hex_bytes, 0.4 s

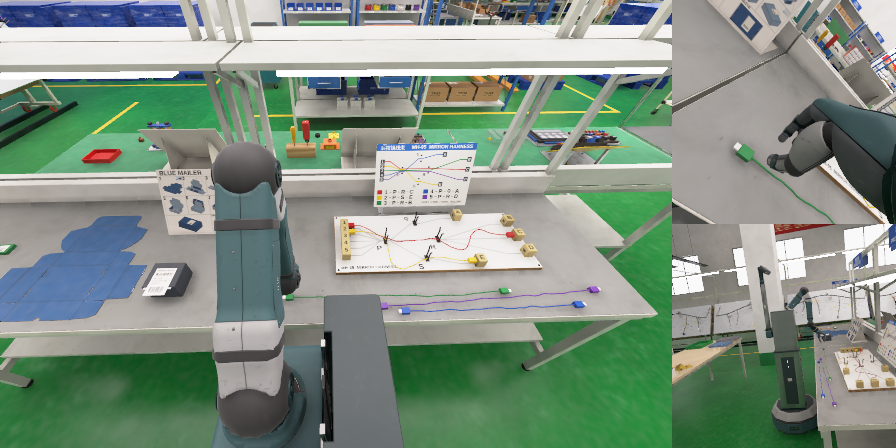R -155 786 467, 0 100 0, -4 0 100, 14, tips 15 27 124, 16 67 126, 6 44 74. Base. Head -92 46. Camera 1709, 0 72 70, 100 0 0

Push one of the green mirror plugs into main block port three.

800800800800800800DC680080080080080080080080080095F8007FE800800
